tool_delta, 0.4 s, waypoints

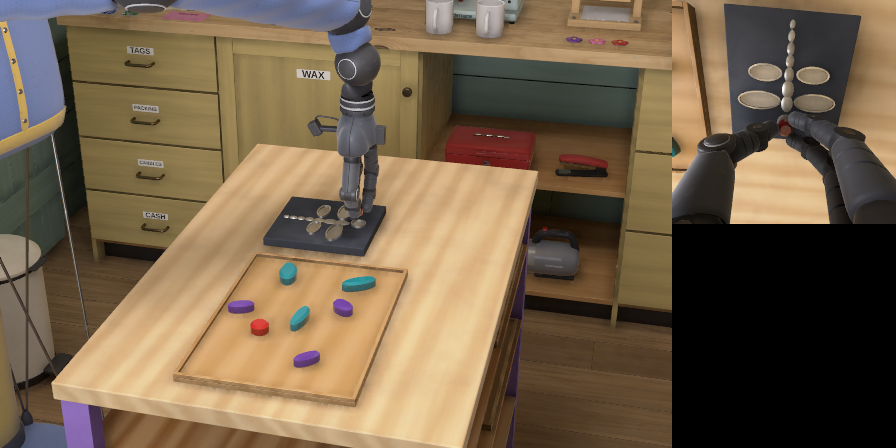R 28 868 1796, -1 100 2, 25 -1 97, 10, tips 0 -18 176, 15 15 178, -15 14 178. Base. Camera 930, 0 45 89, 100 1 0

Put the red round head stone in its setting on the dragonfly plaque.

R498499512500500500490t500508497i500493497m500496498 B500500500
